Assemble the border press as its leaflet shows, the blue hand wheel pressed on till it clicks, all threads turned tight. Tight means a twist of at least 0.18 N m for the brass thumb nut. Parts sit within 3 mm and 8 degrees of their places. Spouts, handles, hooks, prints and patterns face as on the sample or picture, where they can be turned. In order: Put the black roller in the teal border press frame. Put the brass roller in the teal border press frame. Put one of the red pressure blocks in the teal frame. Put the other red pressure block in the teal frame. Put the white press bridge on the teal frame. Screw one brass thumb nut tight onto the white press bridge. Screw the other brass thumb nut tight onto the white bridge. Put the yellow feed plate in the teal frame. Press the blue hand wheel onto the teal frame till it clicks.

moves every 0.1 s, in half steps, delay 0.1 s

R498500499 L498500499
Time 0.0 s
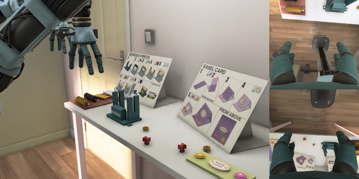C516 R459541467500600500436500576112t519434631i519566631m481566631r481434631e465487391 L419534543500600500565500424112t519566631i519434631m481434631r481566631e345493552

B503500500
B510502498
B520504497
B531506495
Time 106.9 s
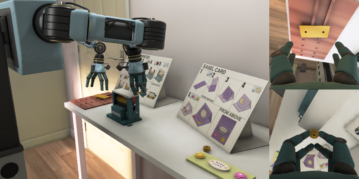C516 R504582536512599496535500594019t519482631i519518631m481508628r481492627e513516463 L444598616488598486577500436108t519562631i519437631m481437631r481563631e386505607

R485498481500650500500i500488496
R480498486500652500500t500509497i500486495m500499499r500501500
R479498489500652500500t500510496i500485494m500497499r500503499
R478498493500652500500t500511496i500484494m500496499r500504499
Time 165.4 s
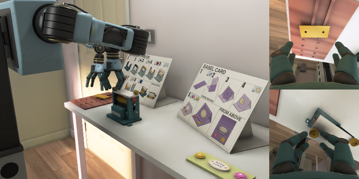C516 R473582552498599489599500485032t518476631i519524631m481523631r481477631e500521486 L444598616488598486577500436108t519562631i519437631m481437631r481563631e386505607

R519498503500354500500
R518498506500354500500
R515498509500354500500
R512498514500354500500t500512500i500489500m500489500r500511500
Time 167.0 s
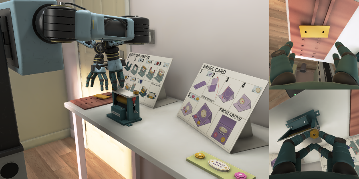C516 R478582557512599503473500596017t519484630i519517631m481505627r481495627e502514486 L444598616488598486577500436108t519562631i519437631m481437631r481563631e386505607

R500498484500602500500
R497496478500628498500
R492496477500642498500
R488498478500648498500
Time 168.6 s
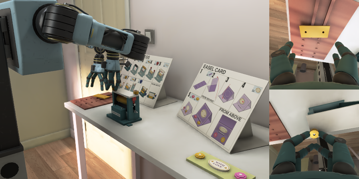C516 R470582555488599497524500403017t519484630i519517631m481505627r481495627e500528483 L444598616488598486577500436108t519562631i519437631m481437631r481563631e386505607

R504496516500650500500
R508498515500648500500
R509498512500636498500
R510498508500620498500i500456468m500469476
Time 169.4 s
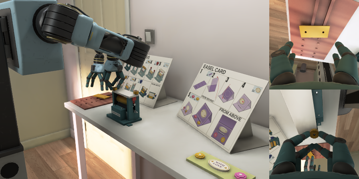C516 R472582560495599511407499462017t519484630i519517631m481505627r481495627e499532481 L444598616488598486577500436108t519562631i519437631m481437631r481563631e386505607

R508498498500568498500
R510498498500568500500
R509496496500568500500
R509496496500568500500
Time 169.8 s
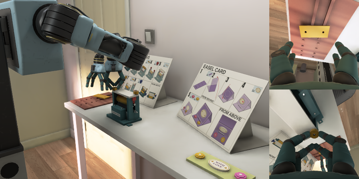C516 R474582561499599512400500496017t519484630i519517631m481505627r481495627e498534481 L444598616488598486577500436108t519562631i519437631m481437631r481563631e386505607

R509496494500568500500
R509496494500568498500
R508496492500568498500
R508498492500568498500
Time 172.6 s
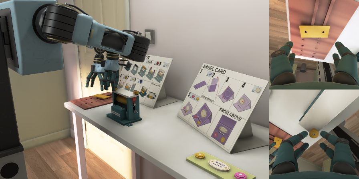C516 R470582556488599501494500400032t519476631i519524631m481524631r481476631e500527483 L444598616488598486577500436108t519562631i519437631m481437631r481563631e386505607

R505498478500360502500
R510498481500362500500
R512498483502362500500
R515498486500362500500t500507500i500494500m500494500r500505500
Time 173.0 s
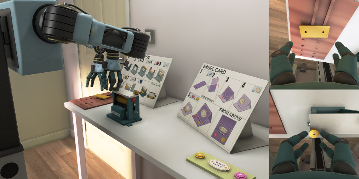C516 R471582553491599492568500427032t519476631i519524631m481524631r481476631e500525484 L444598616488598486577500436108t519562631i519437631m481437631r481563631e386505607

R518500489500360500500t500505499i500495499m500496499r500504499
R519500493500362500500t500513495i500480493m500480493r500520493
R517498496500374500500t500505500i500495500m500495500r500504500
R514498497500392500500t500498501i500502501r500501502
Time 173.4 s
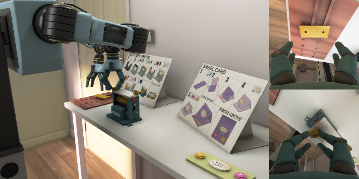C516 R474582552501599488600500506020t519482630i519518630m481511628r481488628e500520486 L444598616488598486577500436108t519562631i519437631m481437631r481563631e386505607

R510498498500428500500m500502503r500498503
Rm500499502r500501502
Rt500511496i500484494m500487495r500513495
R500498498t500523490i500467483m500472483r500528484
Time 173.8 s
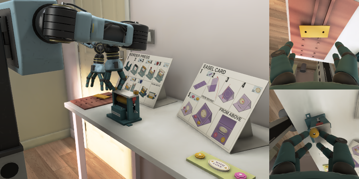C516 R476582552505599489593500537024t519480631i519520631m481513631r481486631e500519486 L444598616488598486577500436108t519562631i519437631m481437631r481563631e386505607

Rt500531482i500456469m500462470r500538470
Ri500457470m500469475r500531475
Rt500530484i500457470
R496496501500514502500
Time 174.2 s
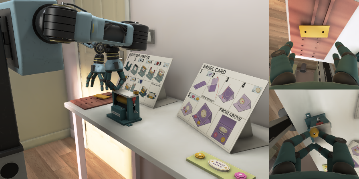C516 R476582551505599488593500537017t519484630i519517630m481504627r481495627e500519487 L444598615488598486577501436108t519562631i519437631m481437631r481563631e386505607

R494496500502536501500
R491496498502554500500
R489498499502566500500
R489496499500568500500
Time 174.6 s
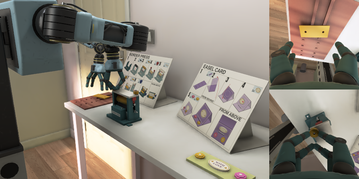C516 R475582551502599488599500514017t519484630i519517630m481504627r481495627e500520486 L444598616488598486577500436108t519562631i519437631m481437631r481563631e386505607

R490496501500570500500
R490496502500570500500
R490498502502570500500
R490498502502570500500e499518494
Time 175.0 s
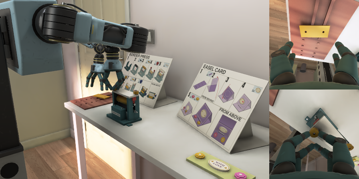C516 R473582551498599487598500480017t519484630i519517630m481504627r481495627e500521486 L443598616488598486577500436108t519562631i519437631m481437631r481563631e386505607

R491498504502570500500
R493496506500572500500
R493496506500572500500
R493496506502572500500
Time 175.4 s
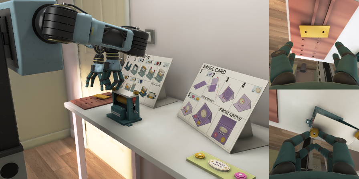C516 R471582552493599490580499439017t519484630i519517630m481504627r481495627e500524485 L443598616488598486577500436108t519562631i519437631m481437631r481563631e386505607

R496498507502570500500
R498498507502570500500
R498496507502570500500
R498496507500572500500
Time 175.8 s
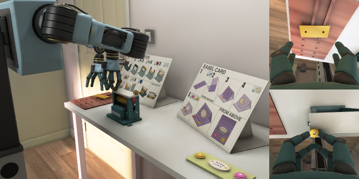C516 R470582554490599494550500414017t518484630i519517630m481504627r481495627e500526484 L443598616488598486577500436108t519562631i519437631m481437631r481563631e386505607

R500496508500572500500
R502496508500572500500
R500498506502570500500
R499496504502560500500
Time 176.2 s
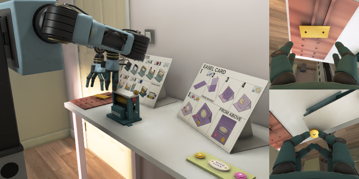C516 R469582556488599498513500401017t518484630i519517630m481504627r481495627e500527483 L444598616488598486577500436108t519562631i519437631m481437631r481563631e386505607

R500496502500548500500
R500498502500534500500
R499498496500494500500
hold
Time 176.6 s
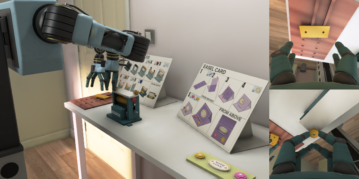C516 R469582557487599501492500400017t518484630i519517630m481504627r481495627e500528483 L444598616488598486577500436108t519562631i519437631m481437631r481563631e386505607

hold
Ri499457469
hold
R501498496502504500500
R500498498502514500500
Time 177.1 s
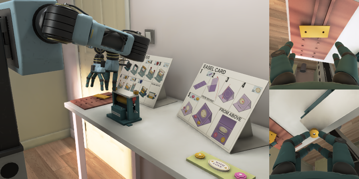C516 R469582556487599500501500400017t518483630i519517630m481504627r481495627e500527483 L444598616488598486577500436108t519562631i519437631m481437631r481563631e386505607

R500498500500522500500
R500498500500520500500
Ri499457469
Ri499457469
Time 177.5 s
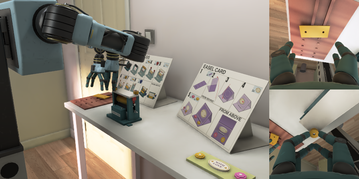C516 R469582557487599501493500400017t518484630i519517630m481504627r481495627e500528483 L444598616488598486577500436108t519562631i519437631m481437631r481563631e386505607

Ri499457469
Ri498457469
Rt501528485i498458471m500471477r500529477
Rt501514495i499477490m500484491r500516491
Rt500499500i500501500m500501500r500499500
Rt500498500i500502500m500502500r500498500
Rt500496500i500504500m500504500r500496500
R499500496500502500500t501494500i500506500m500511501r500489501
Rt501493501i500507500m500514503r500487503
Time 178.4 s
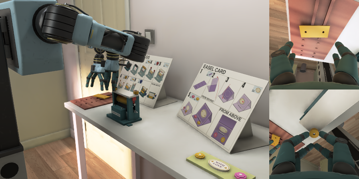C516 R469582557488599501491500400024t518480630i519520631m481507627r481492628e500528483 L444598616488598486577500436108t519562631i519437631m481437631r481563631e386505607

Rt501497501i500503500m500513503r500488503
Rm500509502r500492502
Rt500501500i500499500r500495501
Rm500503501
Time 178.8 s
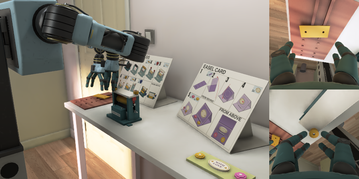C516 R469582557488599501490500401034t519475631i519525631m481521630r481479630e500528483 L444598616488598486577500436108t519562631i519437631m481437631r481563631e386505607

hold
hold
R500480498r500499500 L499512496
R501460496500502500500t500494500i500506500m500506500r500493500 L499528496
R502436493500506498500t500492500i500508500m500508500r500491500 L499546496
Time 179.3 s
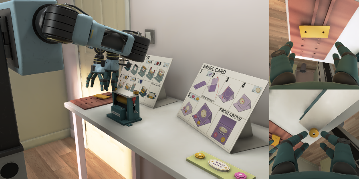C516 R469580557488599501490500401035t518474631i519525631m481525631r481475631e500527483 L444600616488598486577500436108t519562631i519437631m481437631r481563631e386506606

R509428485498514499500 L500552498
R530442457497526497500 L499550496
R555468424495538497500 L499540496
R575490398495544495500 L499530496
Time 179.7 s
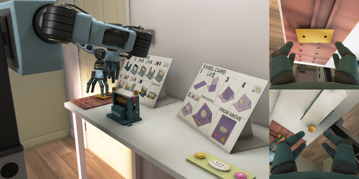C516 R472571553489599502480499402048t518468631i519532631m481531631r481468631e503523481 L443607616487598485577500436108t519562631i519437631m481437631r481563631e389510606

R585500386495548495500 L501524496
R586504381495548495500 L500514498
R584504382493548496500 Lt500494500i500506500m500506500r500494500
R584504384493548496500 Lt500488500i500512500m500512500r500488500
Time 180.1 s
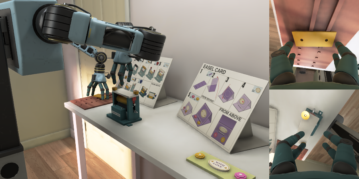C516 R486570535492600502455498411048t518468631i519532631m481532631r481468631e511523464 L444611615487598486577501436108t519562631i519438631m481437631r481563631e391512605

R584504384493548496500 Lt500488500i500512500m500512500r500489500
R586504383495548495500 Lt500488500i500511500m500511500r500489500
R586506381495550495500 L499498496t500502500i500499500m500511499r500489499
R586506381495550495500 Lm500511500r500489500
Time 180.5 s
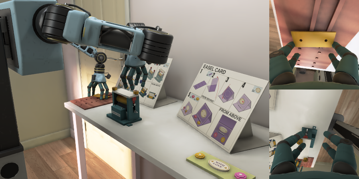C516 R502571514495600501429498429048t518468631i519532631m481532631r481468631e515522437 L444612616488598486577500436094t519553631i519443630m481452631r481548631e391512605

R584506384497550495500 Lm500512500r500489500
R584504384497548495500 Lm500512500r500488500
R583504386497548495500 Lt500484501i500523502m500517498r500482498
R576502394497544495500 Lt500469499i500545497m500534491r500465491
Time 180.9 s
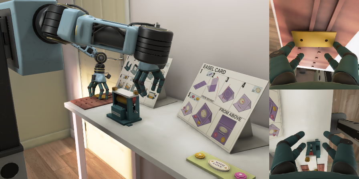C516 R515572498498600501414499449048t518468631i519532631m481532631r481468631e512519422 L444611615488598486577500436096t519555631i519443631m481465631r481536631e391512605

R569502406497540497500 Lt500494501i500509501m500507499r500494499
R554502427499530496500 Lt500482501i500531500m500516495r500484495
R538502447497522497500 Lt500468498i500552493m500523488r500477488
R521500470 Lt500462496i500559489m500531482r500469482
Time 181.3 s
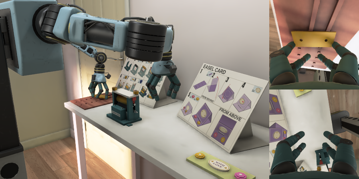C516 R526572483500600501405500469048t518468631i519532631m481532631r481468631e507515409 L444611615488598486577501436091t519552631i519445631m481486627r481515627e391512605

R509500485500506498500 Lt500458493i500562484m500525484r500475484
Lm500520488r500480488
hold
hold
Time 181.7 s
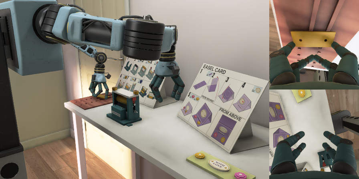C516 R528573480501600500404501473048t518468631i519532631m481532631r481468631e505514407 L444611615488598486577501436090t519550631i519444631m481495623r481505624e391512605

R498498499
hold
hold
R496498501 L498500500
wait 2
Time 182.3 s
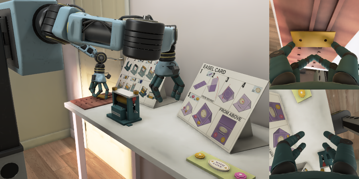C516 R528572480501600500404501473048t518468631i519532631m481532631r481468631e505514407 L444612615488598486577501436090t519550630i519444631m481495624r481505624e391512605

hold
L498480499
L497462497
L496444484
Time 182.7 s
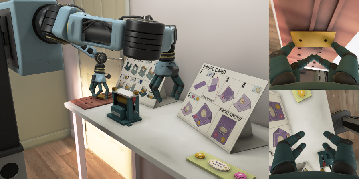C516 R528572480501600500404501473048t518468631i519532631m481532631r481468631e505514407 L444611615487598486577501436090t519550630i519444631m481495624r481505624e390512605

L493440465500502500500
L491450430500504500500
L487464400500508500500e470488503
L486478378498510500500e482492502
